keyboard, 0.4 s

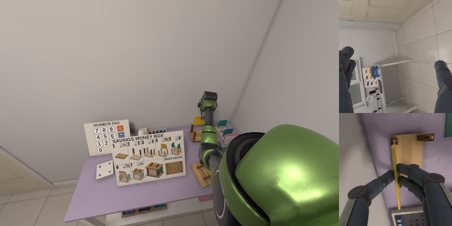R 256 651 737, 7 100 1, 9 1 -100, 0, tips 0 -7 146, 12 9 146, -12 9 146. L -637 633 -28, -85 44 29, 42 90 -15, 126, tips 0 75 145, 12 -74 147, -12 -74 147. Base. Head -35 40. Camera 834, 0 64 77, 100 0 0

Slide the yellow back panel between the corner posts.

R> f4 s1
